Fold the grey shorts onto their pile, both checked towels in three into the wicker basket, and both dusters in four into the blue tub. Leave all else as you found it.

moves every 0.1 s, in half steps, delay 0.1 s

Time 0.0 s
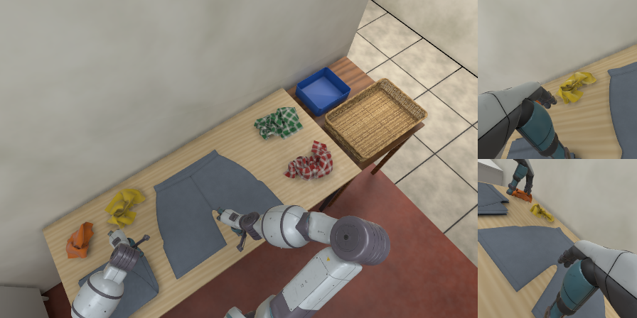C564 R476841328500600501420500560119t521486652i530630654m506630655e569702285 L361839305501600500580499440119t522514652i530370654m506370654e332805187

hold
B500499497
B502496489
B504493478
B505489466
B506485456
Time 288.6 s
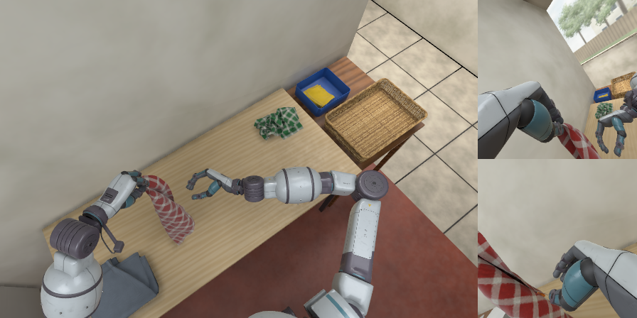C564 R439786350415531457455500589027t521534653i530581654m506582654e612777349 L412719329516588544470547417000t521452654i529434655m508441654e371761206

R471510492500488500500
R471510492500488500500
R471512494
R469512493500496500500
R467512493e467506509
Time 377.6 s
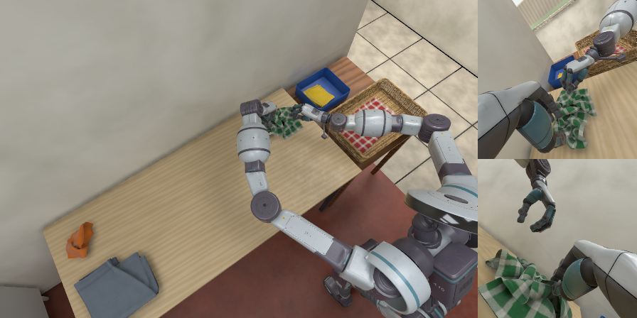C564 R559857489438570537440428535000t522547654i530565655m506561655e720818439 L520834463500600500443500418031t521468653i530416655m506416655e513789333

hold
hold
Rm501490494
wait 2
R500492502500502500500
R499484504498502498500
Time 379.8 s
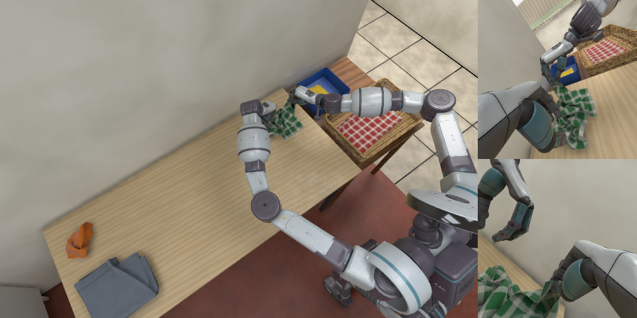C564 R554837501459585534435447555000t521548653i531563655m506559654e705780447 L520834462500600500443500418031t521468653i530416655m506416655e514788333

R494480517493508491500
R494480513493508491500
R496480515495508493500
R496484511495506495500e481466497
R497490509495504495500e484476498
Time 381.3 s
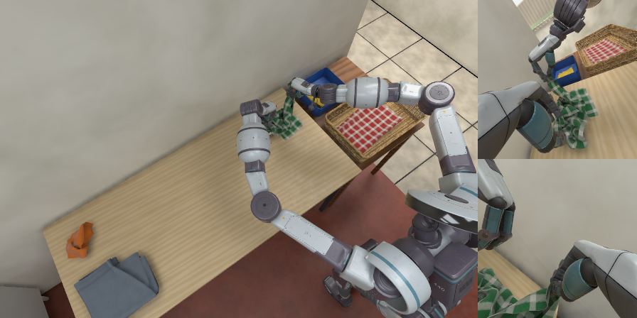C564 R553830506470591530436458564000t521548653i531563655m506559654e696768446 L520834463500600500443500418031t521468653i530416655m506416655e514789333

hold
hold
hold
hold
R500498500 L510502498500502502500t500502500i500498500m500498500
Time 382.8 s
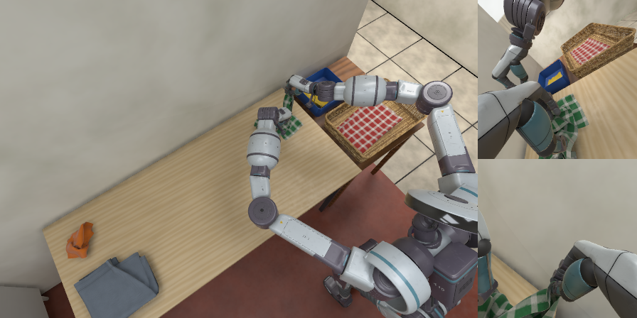C564 R550828508471591530437458565000t521548653i531563655m506559654e693766446 L538842460492599508432500427049t521477653i530407655m506407655e511794328

R495494505498502498500 L539530504503510506500
R495492505 L539532504505508503500
R495492505500502498500 L537536504505508503500
R495494505500502498500 L535540505503508504500
R495494505498504498500 L533542507503508504500e509516509
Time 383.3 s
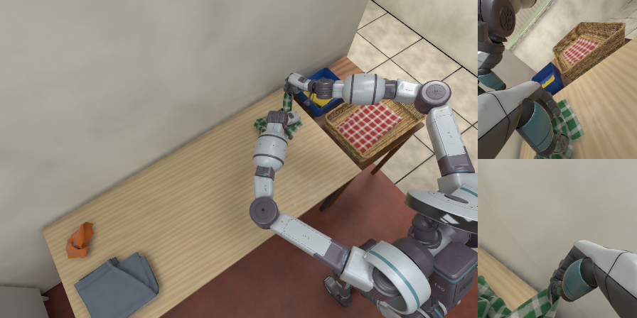C564 R549826510473592530437460567000t521548653i531563655m506559654e690765446 L548850461488598513426500433049t521477653i530407655m506407655e513799329

R495494505 L528542508504506501500e507516507
R495492505 L519542507504506501500
R494492503500502498500e487484496 L511544508
R494492503498504498500e489484496 L504542514
R496496503 L500534512
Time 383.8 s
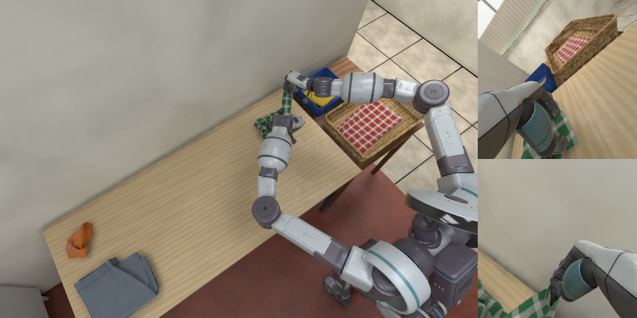C564 R548824511474592529439461569000t521548653i531563655m506559654e687763445 L555861463487598516422500437049t521477653i530407655m506407655e515804332

R499496504 L498524510
R500502502500500498500 L501518504
hold
hold
hold
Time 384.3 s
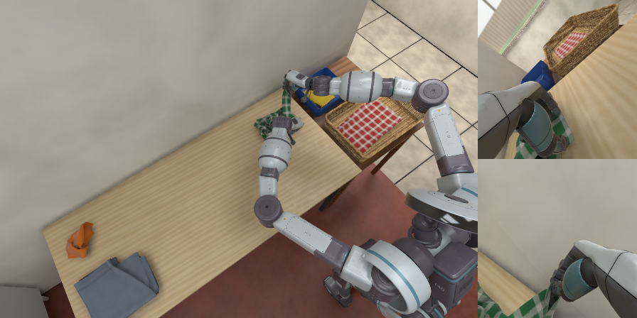C564 R547824512475593528439462570000t521548653i531563655m506559654e686762445 L555867465487598516423500437049t521477653i530407655m506407655e517807333

hold
hold
R502502500
hold
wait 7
L499500504500498500500
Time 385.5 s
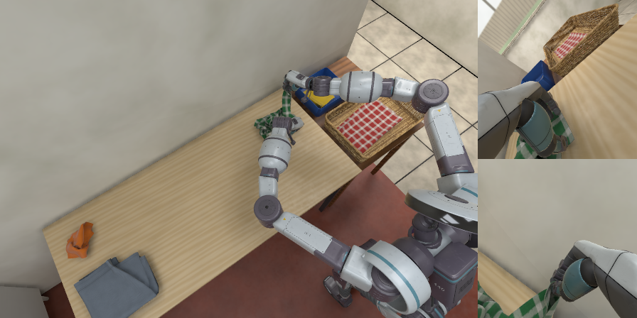C564 R547824511475593529439462570000t521548653i531563655m506559654e686762445 L555867465487598516423500437049t521477653i530407655m506407655e517807333

L499500508500496500500
L502502512498492500500
L502504510498492498500
R502500500 L502504510500492498500
L501504508500492500500
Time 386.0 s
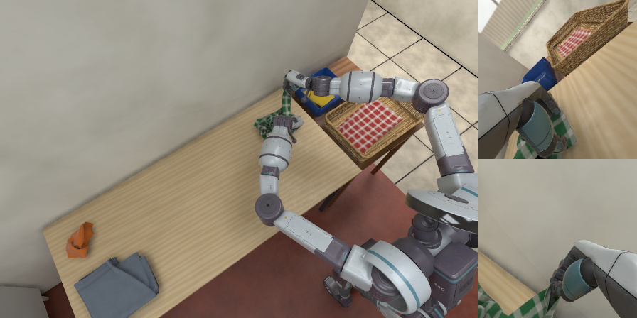C564 R548824512475593529439462570000t521548653i531563655m506559654e686762445 L555868467487598514426500433049t521477653i530407655m506407655e518807335

L503506506500492500500
L502510502500494500500
L500516500
L500518500
hold
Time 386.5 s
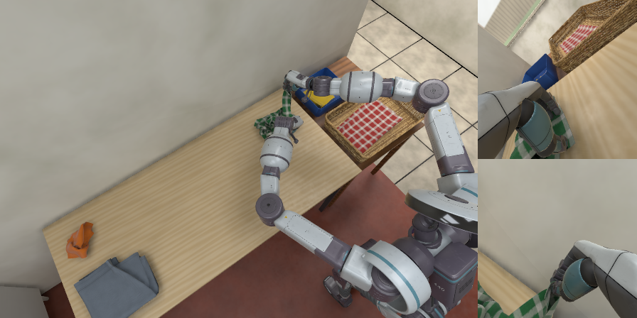C564 R548824511475593529439462570000t521548653i531563655m506559654e686762445 L555870468486598513429500429049t521477653i530407655m506407655e519807335

L500506500
L500506500i500499500
hold
Lt500497500i500501500m500502500
Lt500495500i500504500m500505500
Lm500505500
Lt500496500i500504500m500505500
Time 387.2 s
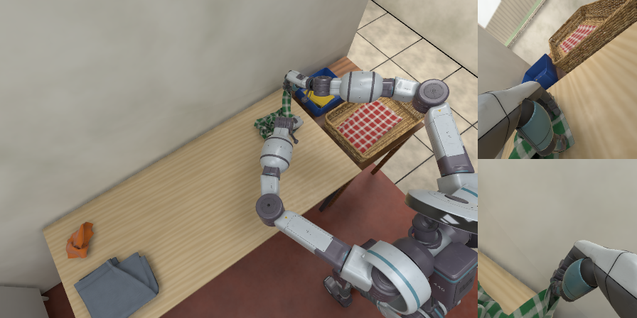C564 R548824511475593529439462570000t521548653i531563655m506559654e686762445 L555871468486598514429500429044t521473653i530409654m506410655e519808335

Lt500497500i500505500m500505500
Lt500497500m500505500
Lt500497500i500505500m500505500
Lt500496500i500505500m500505500
Lt500496500i500505500m500505500
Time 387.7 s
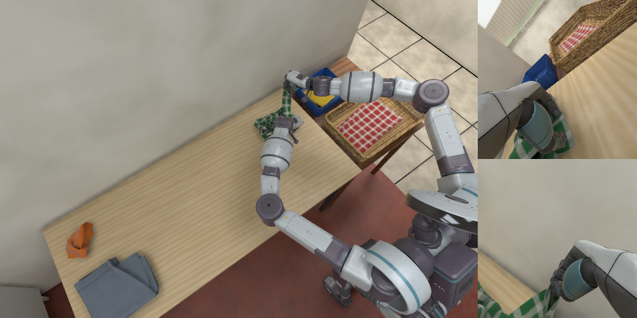C564 R548824511475593529439462570000t521548653i531563655m506559654e686762445 L556871468486598514429500429033t522469653i530413655m506418655e519808335

Lt500496500i500506500m500505500
Lt500496500i500506500m500506500
Lt500496500i500507500m500506500
Lt500496500i500507500m500506500
Lt499496500i501508499m500506499
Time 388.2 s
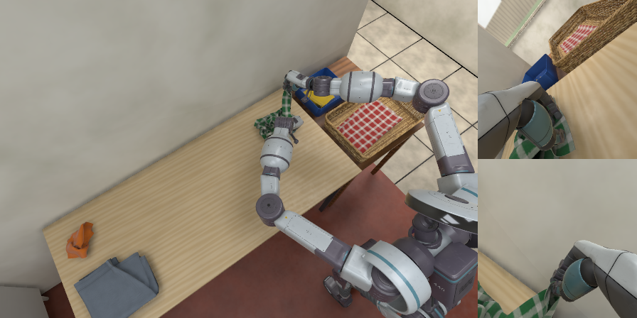C564 R548824511475593529439462570000t521548653i531563655m506559654e686762445 L556871468486598514429500429019t522463653i529420655m506427655e519808335

Lt499496500i501508499m500506499
Lt500496500i500507499m500505500
Lt500496500i500505500m500505500
Lt500496500i500505500m500505500
Lt500495500i500505500m500505500
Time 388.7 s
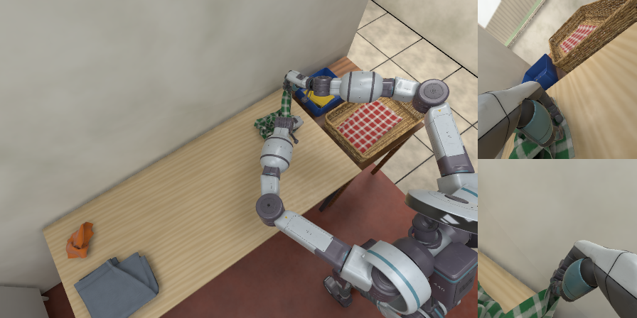C564 R548824511475593529439462570000t521548653i531563655m506559654e686762445 L555871468486598514429500429004t521457653i530429655m506435655e519808335

Lt500495500i500506500
Lt500495500i500506500
Lt500495500i500507499
Lt500494499
Lt500493500
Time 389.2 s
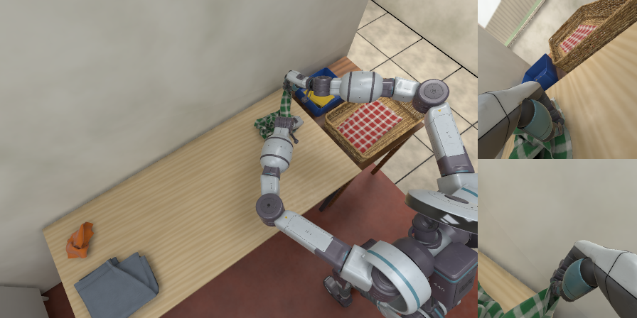C564 R548824511475593529439462570000t521548653i531563655m506559654e686762445 L555871468486598514429500429000t522451654i530436655m506439655e519808335

Lt500492498i500507498m500503499
Lt502479492i499516494m501508496
Lt504466484i498524489m501512493
Lt505463482i497526488m502513493
hold
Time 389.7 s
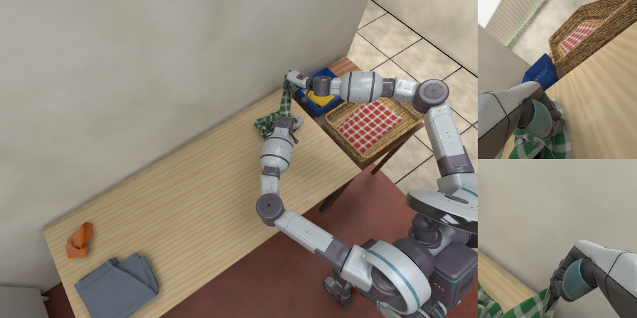C564 R548824511475593529439462570000t521548653i531563655m506559654e686762445 L555871468486598514429500429000t520447653i531438655m505443653e519808336

Lm501508495
Li497525488
hold
hold
hold
hold
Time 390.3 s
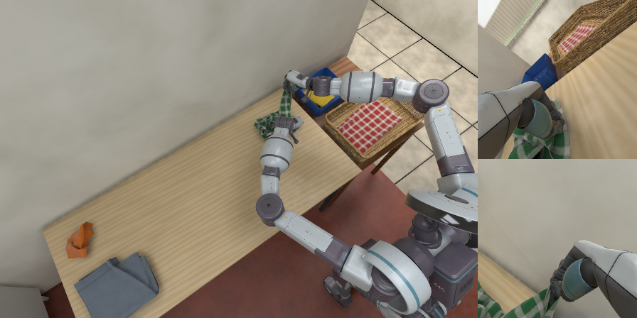C564 R548824511475593529439462570000t521548653i531563655m506559654e686762445 L555871468486598513429500429000t521447653i530438655m507443653e519808335

hold
L500496500498502498500
L500488500497504496500
L500480500497504496500t505467485i498524489
L500480498497504496500t504474489i498519492m499505497
L500486498t503480492i499515494m499503498
L500496500t503478491i498516493m500504498e499488504
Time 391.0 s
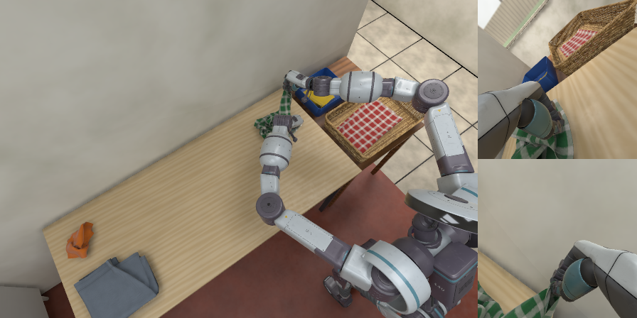C564 R548824511475593529439462570000t521548653i531563655m506559654e686762445 L556868468489599512427500431000t521447653i531438655m507443653e519807336

Lt503475489i496518492m501505497e499488504
Lt500501500i497497500m500493502
hold
Li499496501
L497500496498502500500t501504501i499497500m500492502
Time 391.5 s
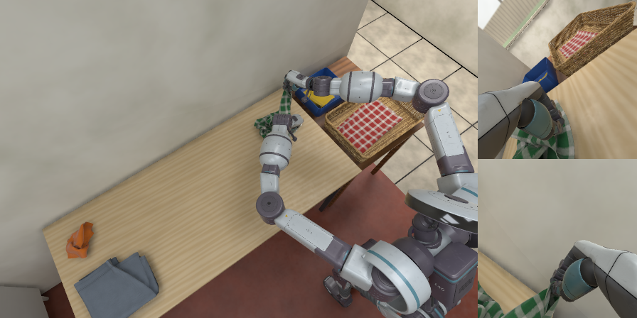C564 R548824511475593529439462570000t521548653i531563655m506559654e686762445 L556867468489599512427500432000t521448653i531435655m506440653e519806337

L493500495496504499500t501515501i500485501m499482502
L489498492495504497500t501524501i500478500m500479500
L488498490495506495500t500526499i500476499m500478499
L486498488495506495500t500517499m500484499
L486498488493506495500
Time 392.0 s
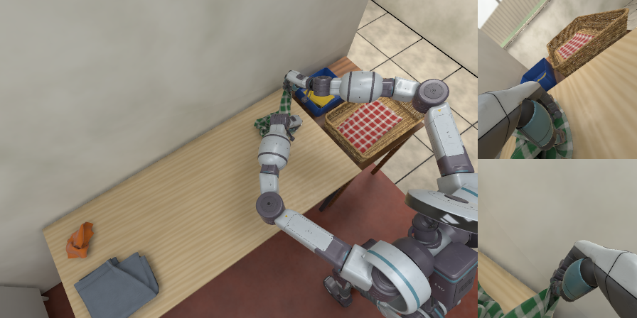C564 R548824511475593529439462570000t521548653i531563655m506559654e686762445 L554867466492599509425500434036t522470654i530413656m506415655e519806337

L484498488493506495500
L486496490495506495500
L488498490495506495500
L488498490495504497500
L491500493496504499500
